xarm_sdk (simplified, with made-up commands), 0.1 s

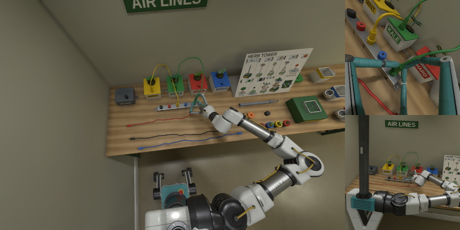R 717 -202 55, 83 37 -42, 46 -88 13, 7, tips 0 -14 164, 7 5 164, -2 6 165. Base. Camera 309 -13 850, 36 -4 -93, -12 -99 0
arm.set_servo_cartesian([717.1, -201.5, 54.6, 162.3, -63.7, 43.6])
arm.set_gripper_position(32)
arm.move_thumb(0.0, -14.4, 164.4)
arm.move_index(7.1, 4.7, 164.0)
arm.move_middle(-2.5, 5.8, 164.9)
base.move(0.0, 0.0, 0.0)

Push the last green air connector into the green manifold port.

arm.set_servo_cartesian([716.4, -203.4, 44.3, 162.0, -63.6, 43.9])
arm.set_gripper_position(84)
arm.move_thumb(0.0, 7.2, 150.8)
arm.move_index(-15.4, -9.5, 148.1)
arm.move_middle(18.7, -10.6, 146.6)
base.move(0.1, -0.1, 0.0)
